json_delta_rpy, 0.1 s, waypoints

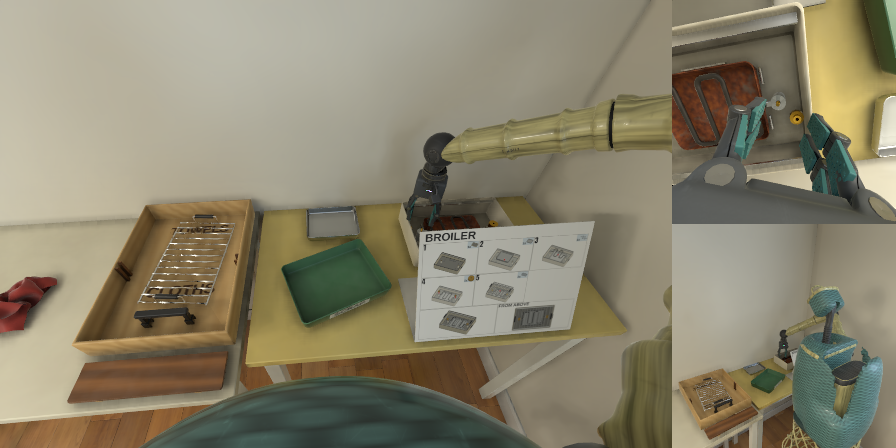R 754 -318 116, -1 0 -100, 43 90 0, 57. Base. Head -4 47. Camera 130 -6 763, 68 -5 -73, -7 -100 0

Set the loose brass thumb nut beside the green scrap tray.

{"arm": {"position": {"x": 2.1, "y": 0.3, "z": 0.9}, "rotation": {"roll": 0.0, "pitch": 0.0, "yaw": -26.2}}, "base": {"forward": 0.4, "left": 0.0, "turn_left": 0.0}, "head": {"pan": 0.0, "tilt": 0.1}}
